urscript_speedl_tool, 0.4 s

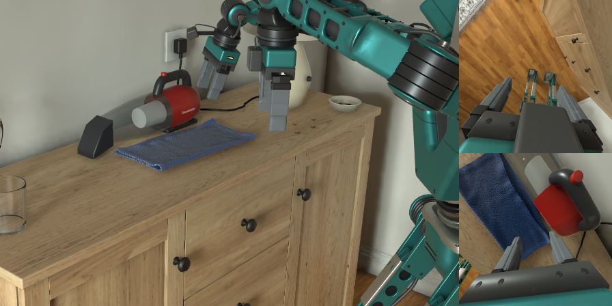R -29 571 1858, -29 96 4, -42 -17 89, 56. L 90 419 1233, 0 100 0, -12 0 99, 94. Camera 696, 2 37 93, 100 -4 0

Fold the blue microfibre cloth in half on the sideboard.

speedl(in_tool([-0.017, 0.006, 0.023, 0.08, -0.01, -0.62]), a=5) # right
rq_move(149) # right
speedl(in_tool([0.000, 0.000, 0.000, 0.00, 0.00, 0.00]), a=5) # left
rq_move(0) # left
